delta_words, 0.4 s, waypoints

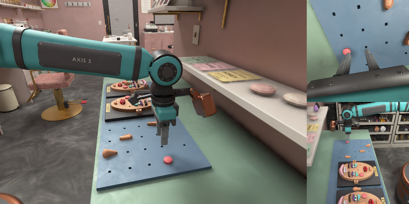R 26 338 446, 0 100 1, -22 -1 98, 38. Camera 418, 0 43 90, 100 1 0

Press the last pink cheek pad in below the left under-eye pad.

R right 18 down 29 near 40 tipaway 0
